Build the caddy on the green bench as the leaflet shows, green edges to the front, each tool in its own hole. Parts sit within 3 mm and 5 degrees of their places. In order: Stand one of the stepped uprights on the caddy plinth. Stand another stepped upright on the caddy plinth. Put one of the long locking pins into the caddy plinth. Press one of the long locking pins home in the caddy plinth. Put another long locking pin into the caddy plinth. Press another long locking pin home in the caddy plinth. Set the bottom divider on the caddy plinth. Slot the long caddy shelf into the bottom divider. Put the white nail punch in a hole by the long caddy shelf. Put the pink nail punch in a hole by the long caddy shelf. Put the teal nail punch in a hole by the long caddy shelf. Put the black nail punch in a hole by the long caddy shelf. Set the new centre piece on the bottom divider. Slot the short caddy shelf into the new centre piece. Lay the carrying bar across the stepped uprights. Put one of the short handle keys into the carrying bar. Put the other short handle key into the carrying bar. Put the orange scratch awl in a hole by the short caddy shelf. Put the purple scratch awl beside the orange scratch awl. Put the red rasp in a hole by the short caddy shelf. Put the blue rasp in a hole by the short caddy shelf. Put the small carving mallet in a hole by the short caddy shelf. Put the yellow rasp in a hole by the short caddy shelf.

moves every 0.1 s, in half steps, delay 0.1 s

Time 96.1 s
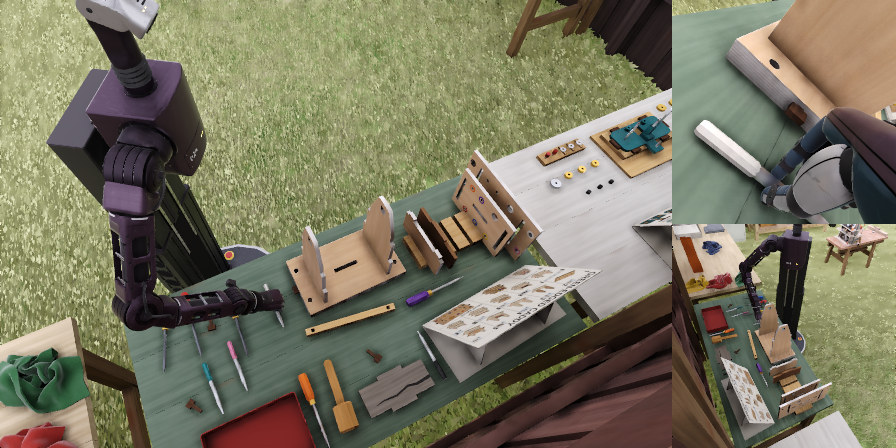C561 R450826359503600501591497542001t512529605i513548606m505537561r491534555l482533550e386735328

Rt501514496i502488496m500500497r500500498
Rm500500497r500500498l501500498
Rt501513496r500500498
hold
Rm500500497r500500498l500500498
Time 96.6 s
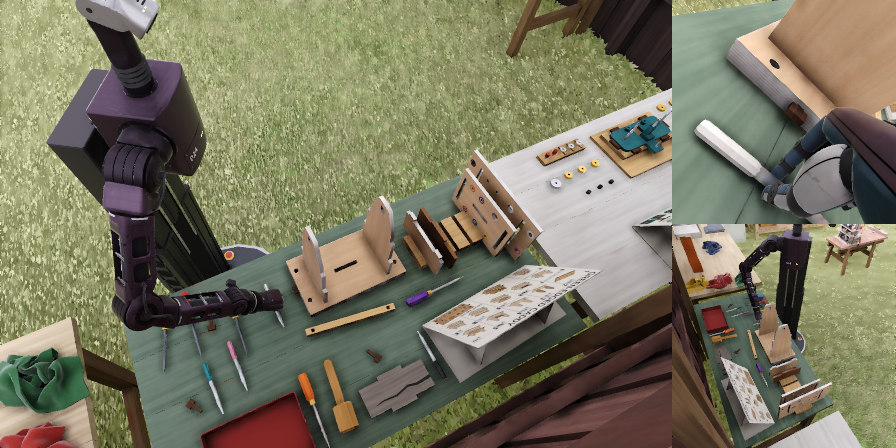C561 R449826359503600501591497542000t512530605i513548606m505537557r491534552l483533547e386735328

hold
hold
R502486501m500500498r500501498l500501498
R502472501
R502474501
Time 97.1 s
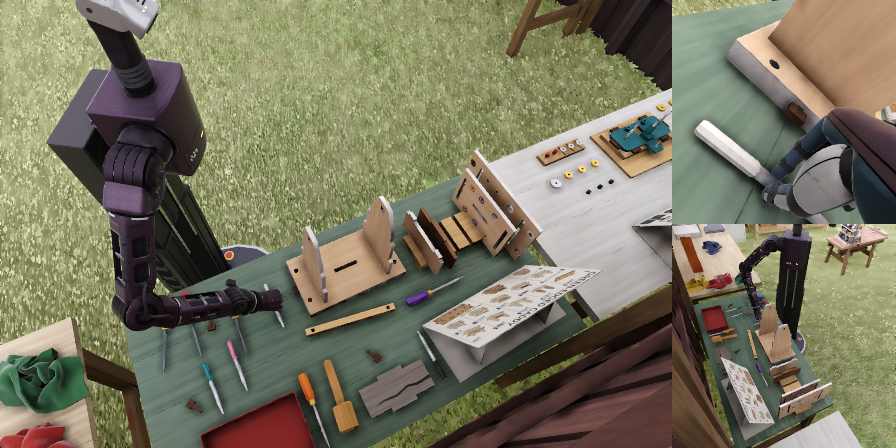C561 R450824359503600501591497542000t512530605i513548606m505537554r491534549l482534544e385734326

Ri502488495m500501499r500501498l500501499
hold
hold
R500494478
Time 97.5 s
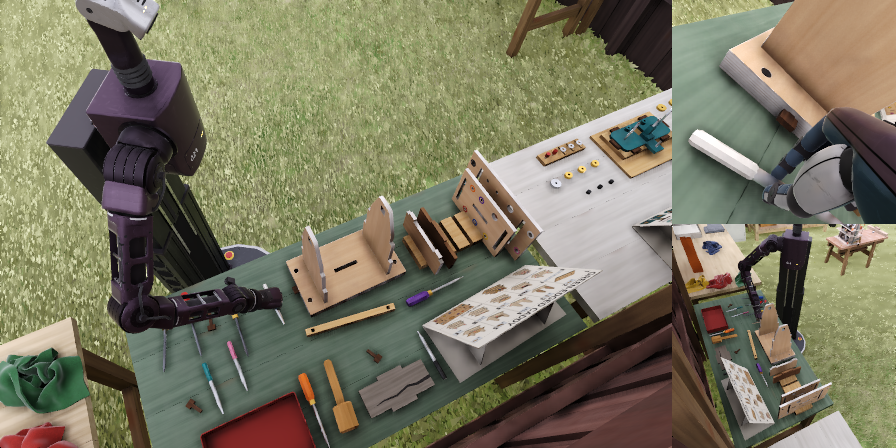C561 R450822359503600501591497542000t512530605i513548606m505538553r492535547l482535543e385733326

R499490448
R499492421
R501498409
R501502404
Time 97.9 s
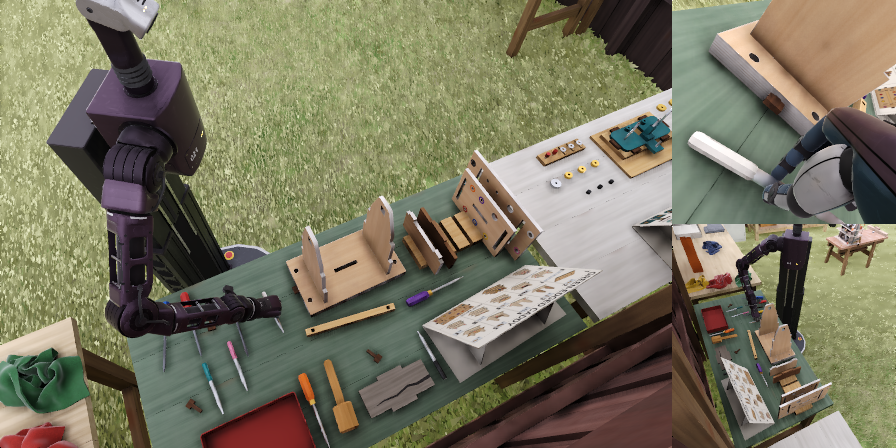C561 R449821348503600501591497542000t512535604i514543604m505538553r492535547l482535543e389726319

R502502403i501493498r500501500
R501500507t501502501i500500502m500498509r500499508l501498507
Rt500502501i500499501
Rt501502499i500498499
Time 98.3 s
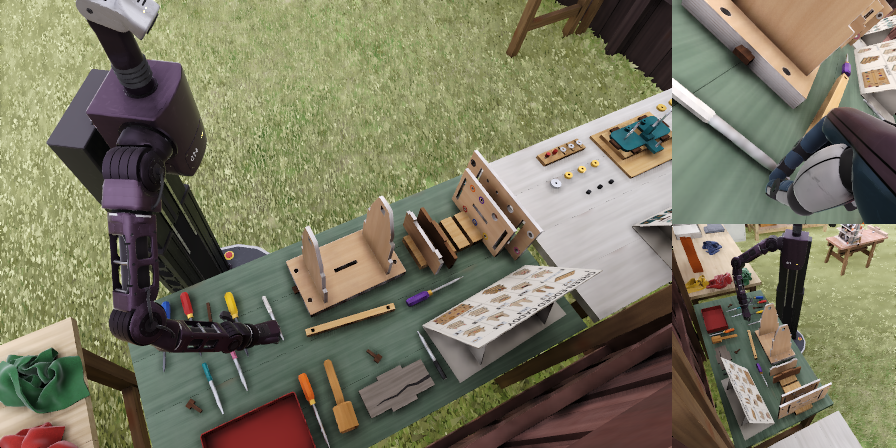C561 R450821340503600501591497542000t512535605i514544606m506536558r492534551l482533547e391724317

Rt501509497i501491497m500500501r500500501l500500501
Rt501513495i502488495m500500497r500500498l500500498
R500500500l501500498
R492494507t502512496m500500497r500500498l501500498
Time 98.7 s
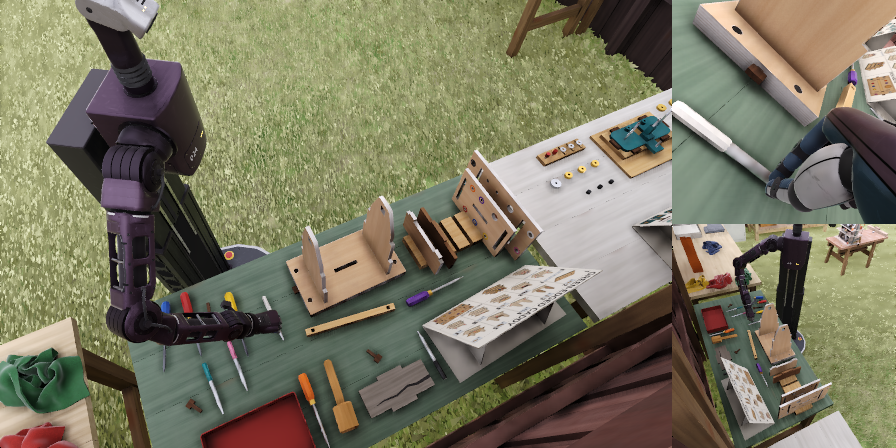C561 R449821341503600501591497542000t511536604i514543605m506536560r492534553l482533548e391724317

R479488514500498500500i502489496m500500498r500500498
R470476521498496499500t502508497i501493497m500500499
R467464521498494499500t502497500i500503500m500500502r500500501l500500501
R470462519500494500500t502487500i499514500m500500504r500500503l500500502
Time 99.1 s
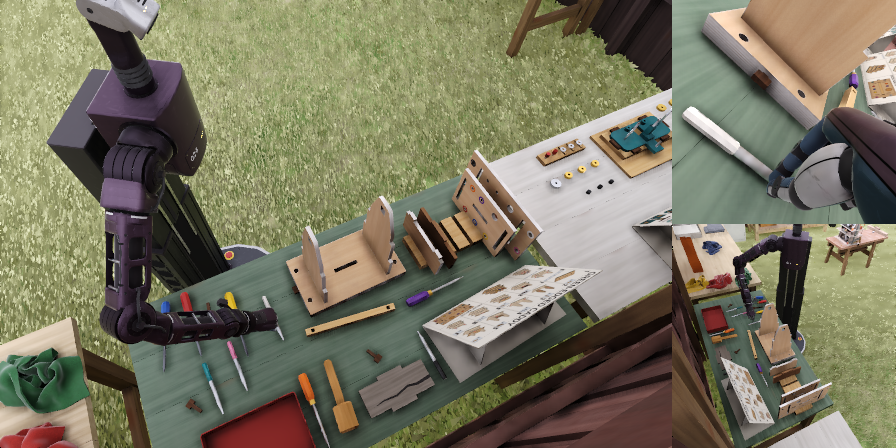C561 R445818344503600500590497544000t511536604i514543605m506536557r492534552l483533547e384722317

R477470515502496501500t501485500i499515500m500500504l500500503
R487482512l500500501
R496492504502498501500r500500501l500500501
hold
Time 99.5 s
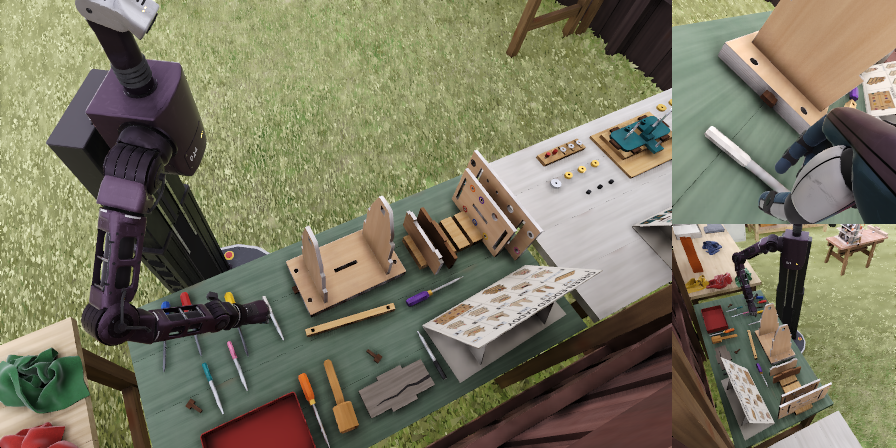C561 R441812346503600501589497546013t513521604i513558605m506536562r492534555l482533550e381719315

hold
R501500503
R503504508
R511516519
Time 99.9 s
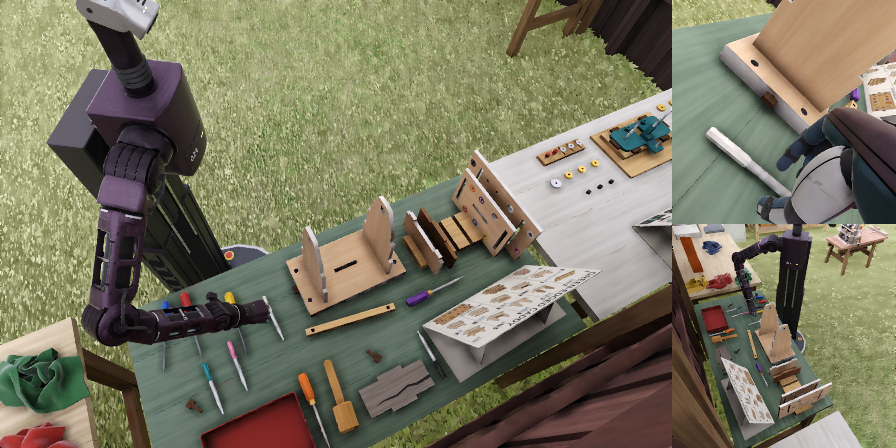C561 R441812346502600501589497546015t513520604i513559605m506536562r492534555l482533550e382719315

R518528531
R523536538
R524538541500502500500
R518536531
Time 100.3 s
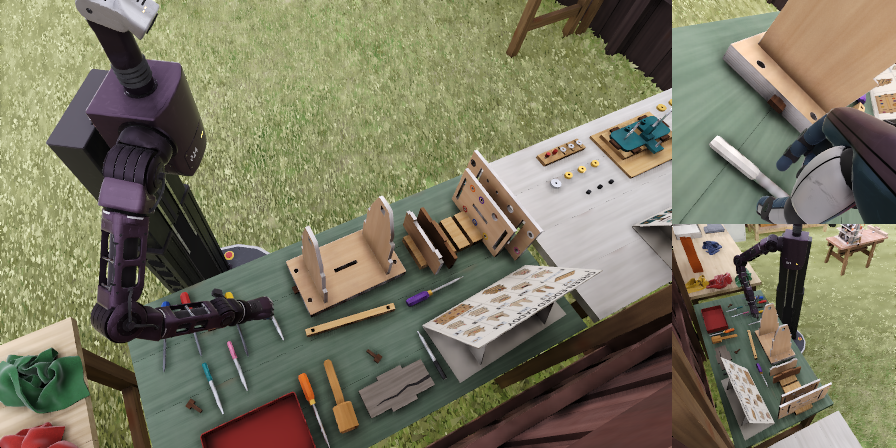C561 R445819353502600502589497546015t513520604i513559605m506536562r492534555l482533550e385727320

R511532519
R504528509
R503524504
R501514503
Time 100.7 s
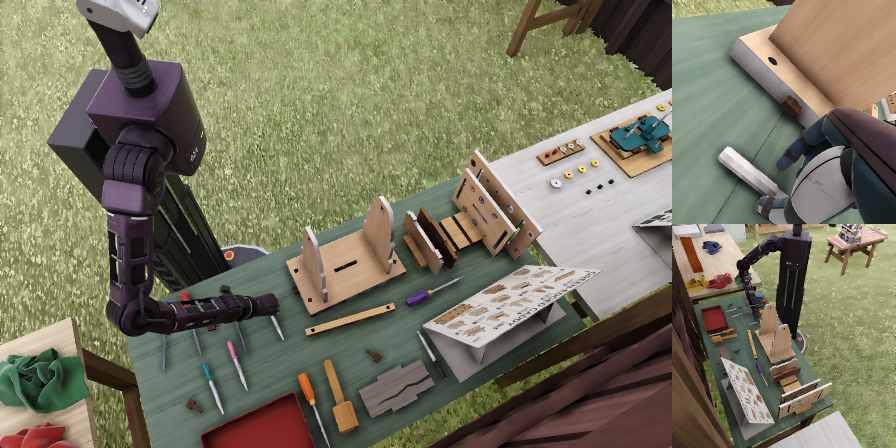C561 R447825355502600502589497546015t513520604i513559605m506536562r492534555l482533550e387732324

hold
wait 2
R500502500
R500504500
R501500503
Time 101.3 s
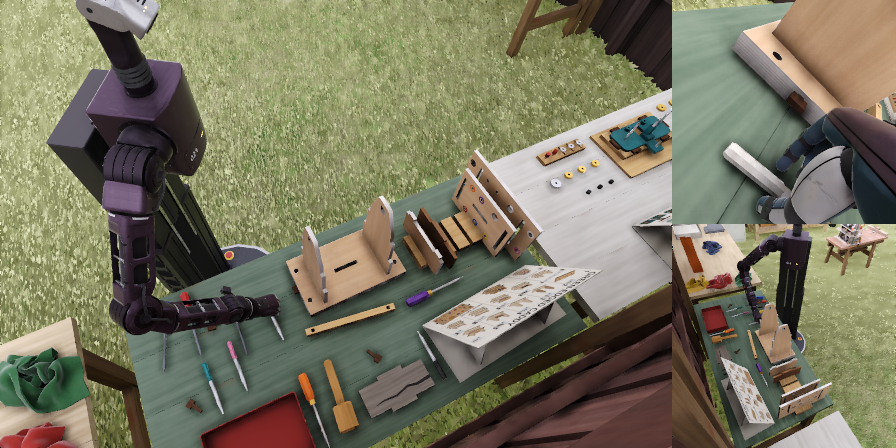C561 R447826355502600501589497546014t513520604i513559605m506536562r492534555l482533550e387732324

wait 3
R500500500
hold
Rt500503500i500497500
Rt500505500i500495500
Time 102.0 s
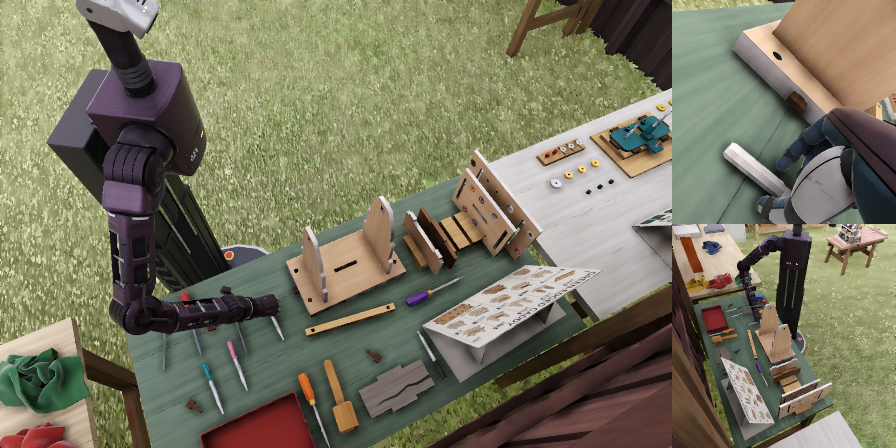C561 R447826355502600502589497546014t513520604i513559605m506536562r492534555l482533550e387732324

hold
Rt500504500i500495500
Rt500504500i500495500
Rt500504500i500495500
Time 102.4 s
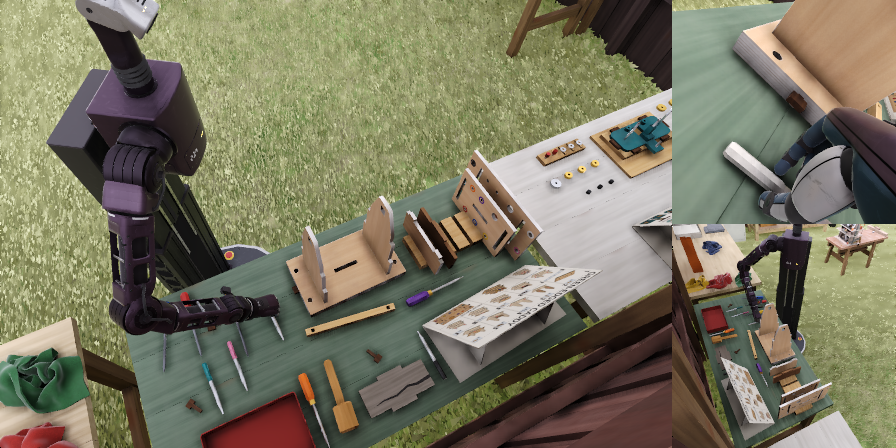C561 R447826355502600502589497546007t513525604i513553605m506536562r492534555l482533550e387732324

Rt500504500i501495500
Rt500505500i501495500
Rt500503499i500497499
Rt501507497i501493497m500500499r500500499l500500499
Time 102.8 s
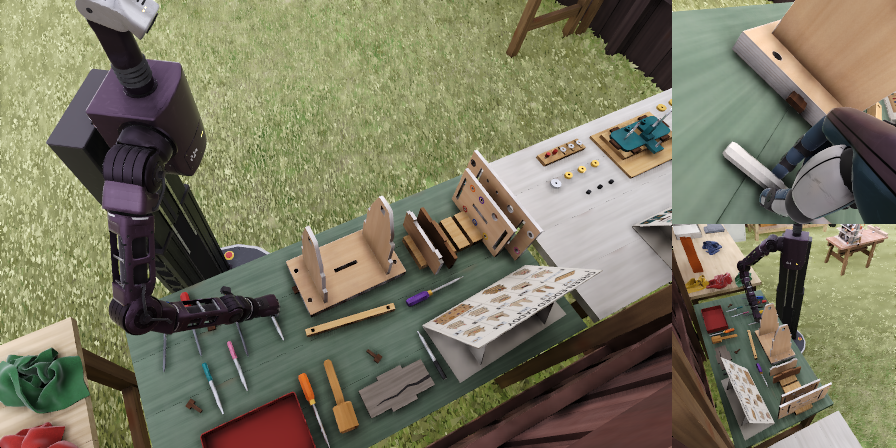C561 R447826355502600502589497546003t513527605i513549606m506536562r492534555l482533550e387732324

Rt501511496i502489496m500500497r500500497l500500498
Ri502490496l501500498
Rm500500497l501500498
Rm500500497r500500498l501500498
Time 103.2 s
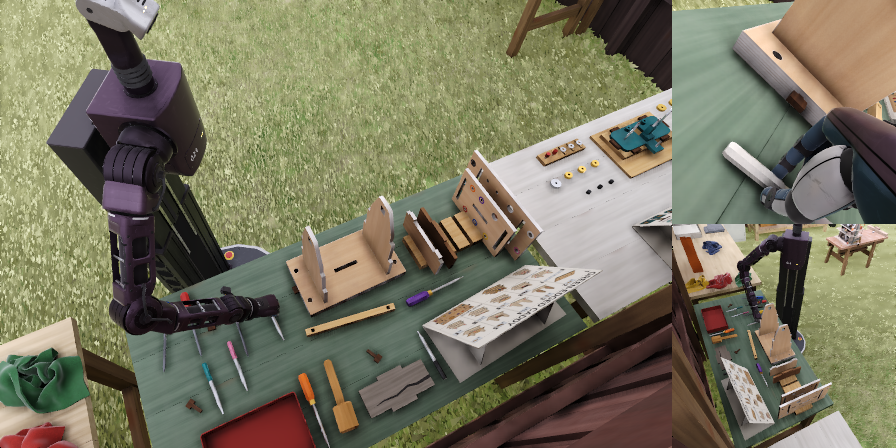C561 R447826355502600502589497546002t513527604i514548605m506536559r492534552l483533548e387732324

Rr500500498l500500498
hold
Ri501491497m500500497r500500498l500500498
hold
hold
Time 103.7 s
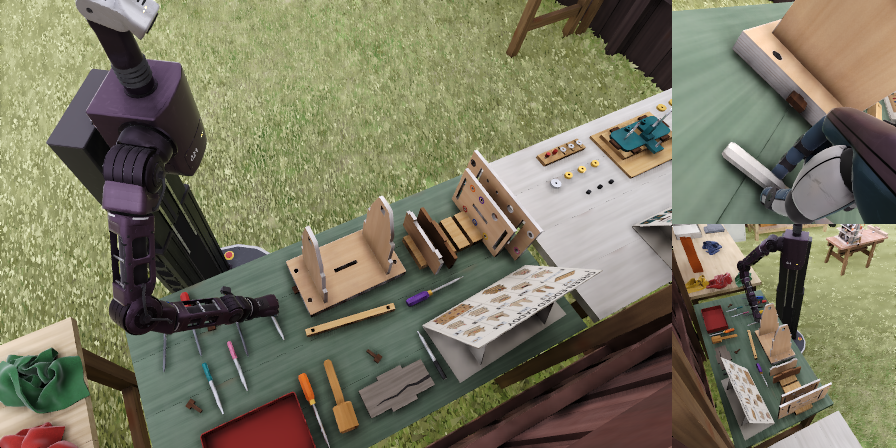C561 R447826355502600502589497546002t513528604i514548605m506536555r492534550l482533545e387732324

R502496487m500501498r500501498l500501499
R501494471
R501494453500502500500
R501496445
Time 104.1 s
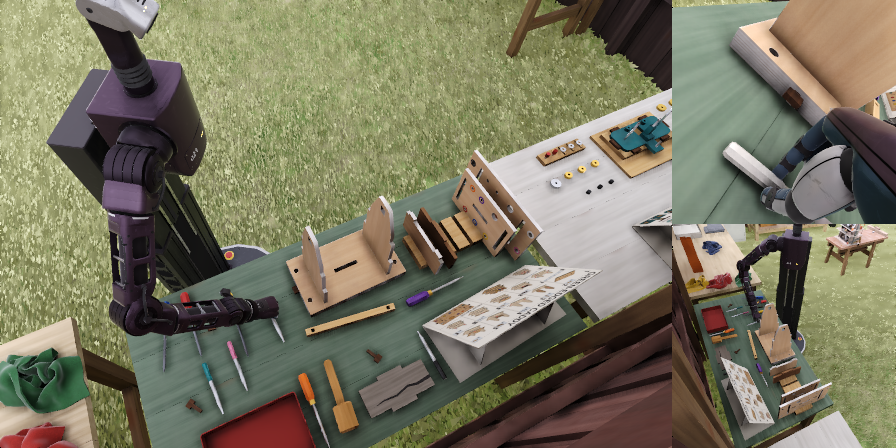C561 R447825350503600502589497545002t513528604i513548605m506537553r492535548l482534544e389729322

R502498438
R502498438497502501500
R500498437499504502500r499501499l500501499
R499500439
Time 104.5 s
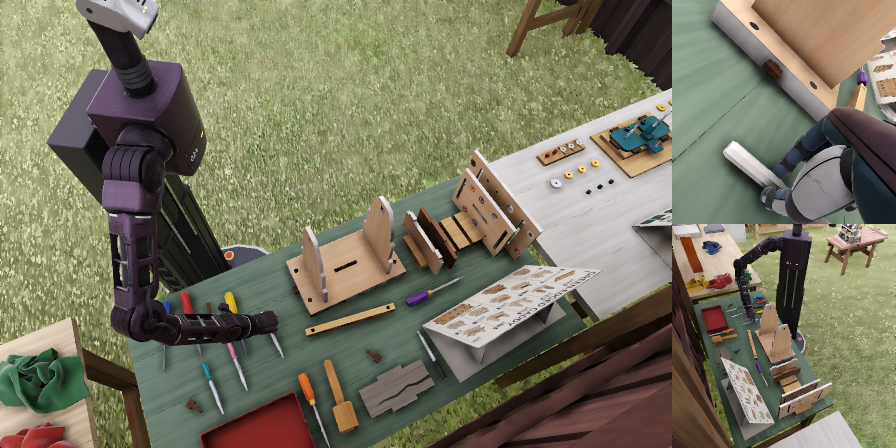C561 R447825339502600501590498544002t513528604i513548605m506537553r492535548l482534544e394724317

R500500437500502500500
R501500440
R502500452
R501502467500502500500
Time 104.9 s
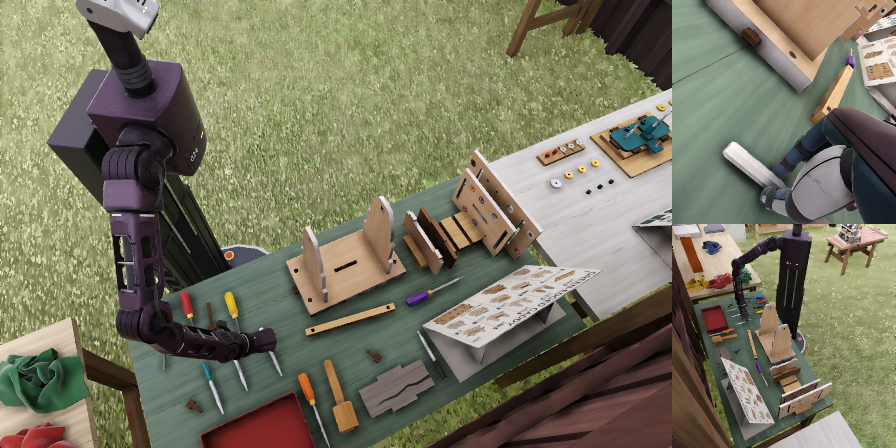C561 R447825326502600501590497543002t513528604i513548605m506537553r491536547l482535543e399722316

R500502482
hold
hold
hold
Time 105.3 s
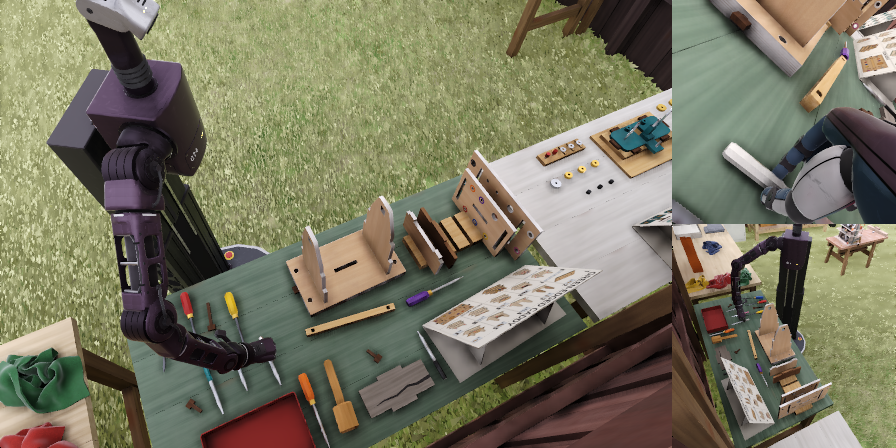C561 R447826323502600502591497542002t513528604i513548605m506537553r491536547l482535543e400722316

hold
Rt501508498i501493498
Rt500503499i500498499
Rt500499500i500501500
Rt500496500i500503500
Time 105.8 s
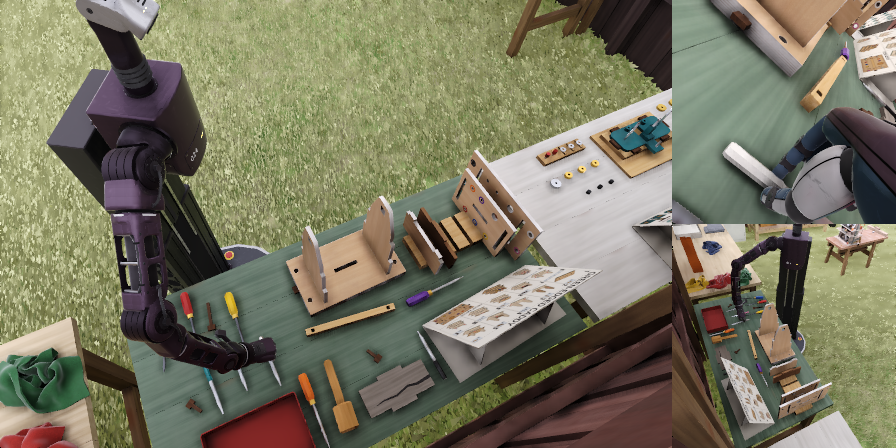C561 R447826323502600502591497542003t513527604i513549605m506537553r491536547l482535543e400722316

Rt500495500i500505500
Rt500489500i499512500m500501503r500500503l500500502
Rt500493500i499510500m500499504r500499503l500499503
Rm500499507r500498506l501498505
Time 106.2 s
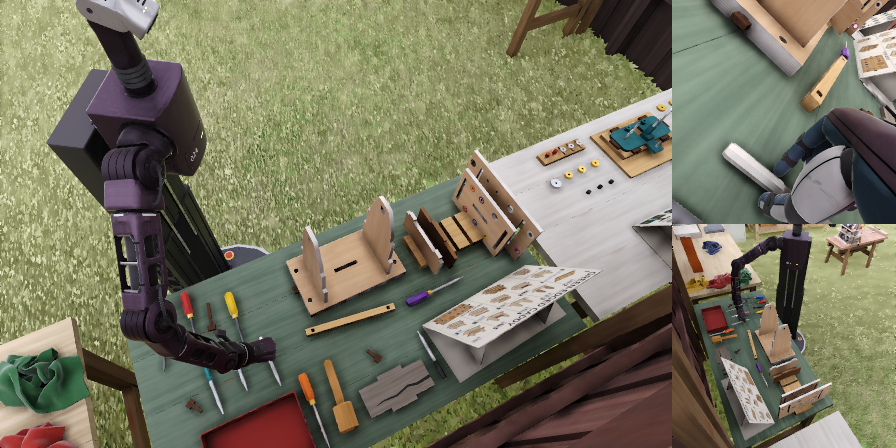C561 R447826323502600502591497542018t513518604i513560605m506538555r491535549l482534545e400722316

Rt500499500m500499506r500500503
Rm500500505r500500503l500500502
R501496503l500500502
R499482502r500500502
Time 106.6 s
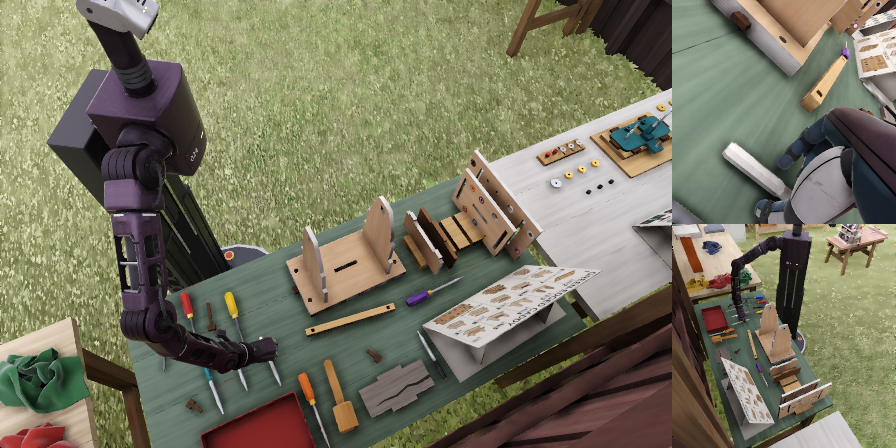C561 R447826323502600502591497542019t513517604i512562605m506536562r491534553l482533548e400722316

R496464498
R489448486r500500501
R483444476
R480450472r500499501
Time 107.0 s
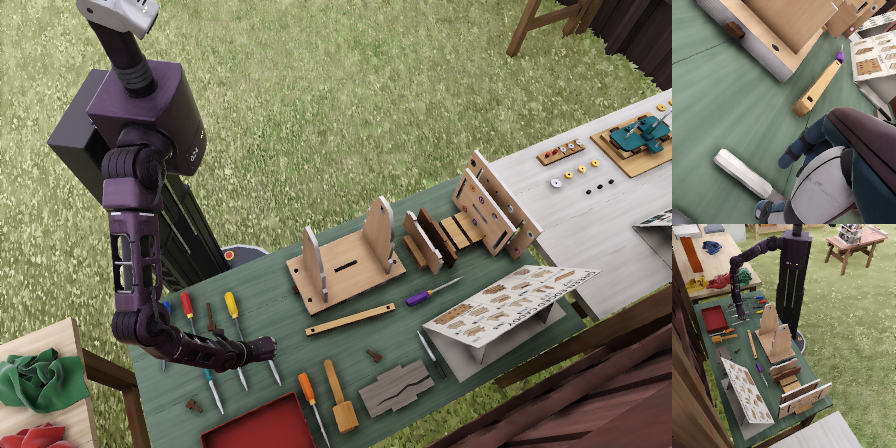C561 R445817320502600501591498542020t512517604i512562605m506537562r491534555l482533550e396714311

R484462479
R490478488
hold
hold
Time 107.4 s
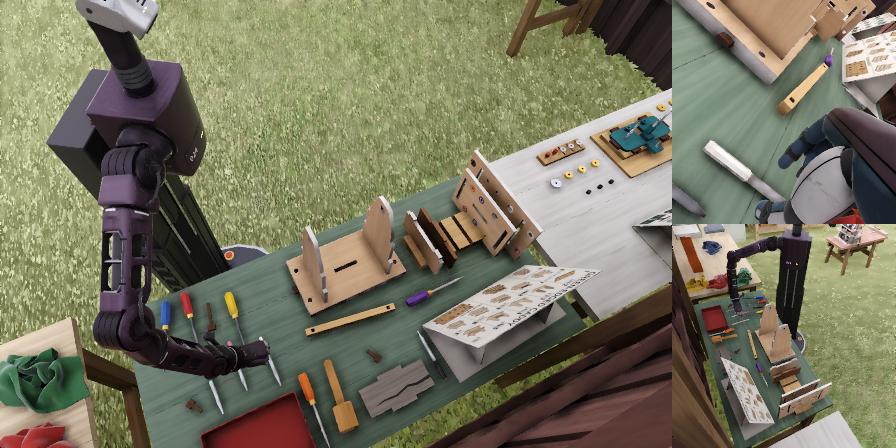C561 R443812317502600501591497542020t512517604i512562605m506537562r491534556l482533550e394708308

R501498503
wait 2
Rt500499500i500501500m499500501
Rt500494501i501508501m499501510r500499504l500500501
Rt500484501i502517501m498508527r500501521l501498512
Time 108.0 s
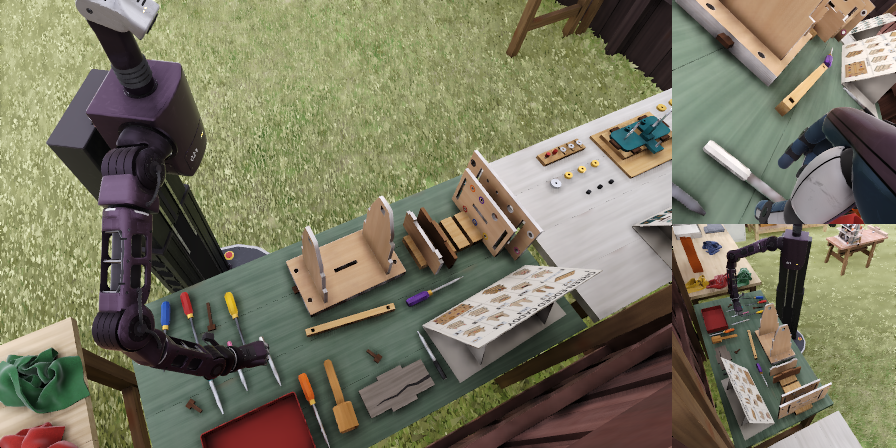C561 R443812317502600502591497542022t512515605i513564606m505536565r491533557l482533550e394708308

Rt500477500i503522499m498532539r498523542l499508532
Rt500479498i504518498m499550531r498546541l495535539
Rm500543514r498553522l493554522
Ri502504499m501521501r500530505l496543504
